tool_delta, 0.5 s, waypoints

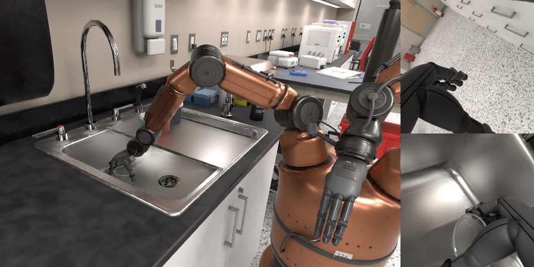R -250 565 869, -2 100 -4, -91 0 40, 81, tips 13 -11 103, 18 86 105, 3 90 105, -11 90 102. L 248 328 401, 0 100 0, 53 0 85, 81, tips 13 10 103, 18 -89 104, 3 -89 105, -11 -90 102. Camera 1383, 3 40 92, 100 -6 0

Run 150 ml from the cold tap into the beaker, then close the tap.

R502499460t500501500i500503499m500501500r500500500 L510500500500500503500
